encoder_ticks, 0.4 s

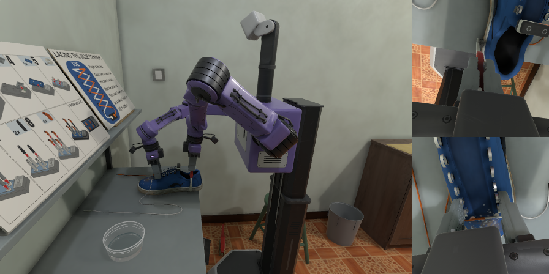R joints 89 18 81 80 -49 -104 -92, 498 -35 83, -17 -2 -98, -11 99 0, 48. L joints 132 17 57 128 -56 -58 114, 340 12 140, 10 -8 -99, 7 -99 9, 9. Torso joints 739. Base. Camera 321 885 567, -4 -95 -31, -100 4 2
3055,2256,2973,2960,1495,859,996,48,3546,2245,2693,3499,1412,1383,3347,9,739,0,0,2048

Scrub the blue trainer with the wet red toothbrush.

3050,2254,2970,2957,1491,866,1001,37,3656,2131,2698,3545,1458,1472,3719,0,738,0,0,2048
